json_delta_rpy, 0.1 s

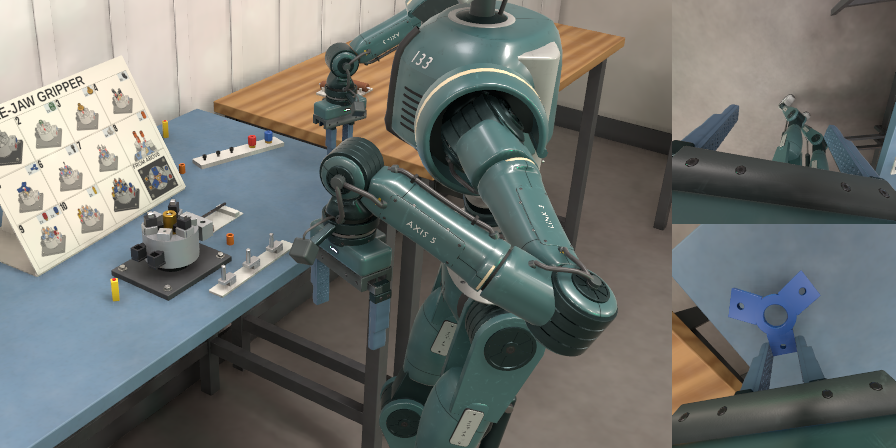R 230 -486 51, 0 0 -100, 79 61 0, 30. L 232 420 238, -1 0 -100, 58 -82 0, 110. Base. Camera 273 1456 945, -2 -87 -48, -100 1 3

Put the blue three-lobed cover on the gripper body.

{"right": {"position": {"x": 10.3, "y": 12.1, "z": 18.1}, "rotation": {"roll": 0.0, "pitch": 0.0, "yaw": 0.5}, "grip": 0.21}}
